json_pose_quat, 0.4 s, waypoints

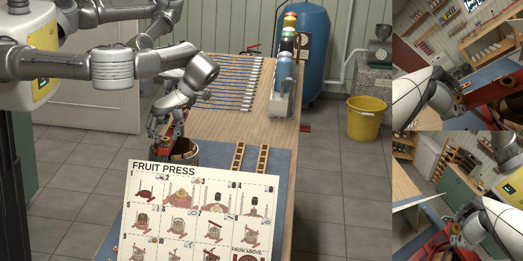R 539 -122 295, -1 0 -100, -94 -34 0, 30, tips 15 27 134, 26 74 136, 7 74 135, -11 43 71. L 535 120 294, 13 1 -99, -98 -17 -13, 31, tips 15 -27 134, 26 -74 135, 7 -74 135, -11 -44 71. Base. Camera 897 -1660 1110, -15 88 -45, 98 18 2
{"right": {"position": [0.539, -0.122, 0.295], "rotation": [0.000, 0.818, -0.575, -0.004], "gripper": 0.030, "thumb": [0.015, 0.027, 0.134], "index": [0.026, 0.074, 0.136], "middle": [0.007, 0.074, 0.135], "ring": [-0.011, 0.043, 0.071]}, "left": {"position": [0.535, 0.120, 0.294], "rotation": [0.048, -0.764, 0.641, -0.047], "gripper": 0.031, "thumb": [0.015, -0.027, 0.134], "index": [0.026, -0.074, 0.135], "middle": [0.007, -0.074, 0.135], "ring": [-0.011, -0.044, 0.071]}, "base": [0.000, 0.000, 0.000]}

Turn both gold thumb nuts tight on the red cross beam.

{"right": {"position": [0.539, -0.122, 0.294], "rotation": [0.000, 0.817, -0.576, 0.001], "gripper": 0.028, "thumb": [0.015, 0.028, 0.134], "index": [0.026, 0.071, 0.136], "middle": [0.007, 0.072, 0.135], "ring": [-0.011, 0.044, 0.071]}, "left": {"position": [0.534, 0.120, 0.294], "rotation": [0.052, -0.763, 0.642, -0.043], "gripper": 0.028, "thumb": [0.015, -0.029, 0.134], "index": [0.026, -0.072, 0.135], "middle": [0.007, -0.072, 0.135]}}
